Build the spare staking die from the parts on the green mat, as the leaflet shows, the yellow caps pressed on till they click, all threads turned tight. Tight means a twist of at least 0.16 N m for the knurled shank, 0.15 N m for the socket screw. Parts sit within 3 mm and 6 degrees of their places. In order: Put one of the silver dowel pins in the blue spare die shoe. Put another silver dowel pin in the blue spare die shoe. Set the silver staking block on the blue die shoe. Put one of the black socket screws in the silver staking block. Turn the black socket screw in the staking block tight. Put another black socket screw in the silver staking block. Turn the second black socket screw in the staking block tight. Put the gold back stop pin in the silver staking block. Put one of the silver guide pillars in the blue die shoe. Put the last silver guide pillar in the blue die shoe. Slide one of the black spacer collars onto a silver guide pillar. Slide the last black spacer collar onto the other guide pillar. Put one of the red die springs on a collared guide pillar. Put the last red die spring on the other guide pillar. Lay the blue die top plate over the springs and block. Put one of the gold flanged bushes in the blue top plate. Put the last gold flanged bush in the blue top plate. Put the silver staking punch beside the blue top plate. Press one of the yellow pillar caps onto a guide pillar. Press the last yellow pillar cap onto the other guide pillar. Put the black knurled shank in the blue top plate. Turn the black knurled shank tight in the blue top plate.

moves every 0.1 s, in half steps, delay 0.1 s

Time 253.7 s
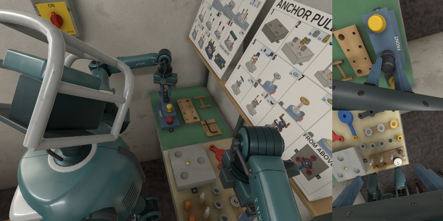C544 R537624296501600500515500401110e525582223 L493660442501600500409500541024e419615438

L499498498500612500500
L499498498501592502500
L500498500501566502500
L499496498500534500500
hold
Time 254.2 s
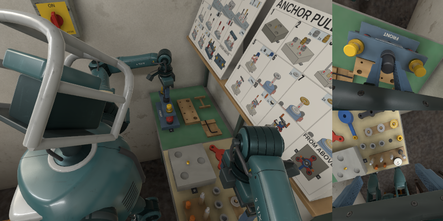C544 R536624296501600500515500401110e525582223 L493660442500600500474500597024e419615438

hold
L500496500500500500510
L500496500500500500507
hold
L500502500501470502500e504508500
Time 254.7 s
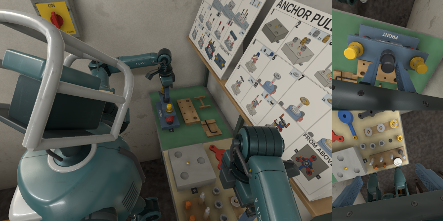C544 R536624296501600500515500401110e525582223 L493659441501600500479500598034e419615438

L500502500501424502500
L500500500500392500500
L499500498500384500500
L500500500500382500500
L500500500500382500500e497504499
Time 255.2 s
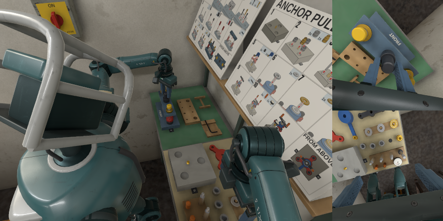C544 R536624296501600500515500401110e525582223 L493659441500600501422500563031e420615438

L500500500500382500500
L500500500500382500500
L500500500502384499500
L500500500502382499500e502504499
L500500500500382500500
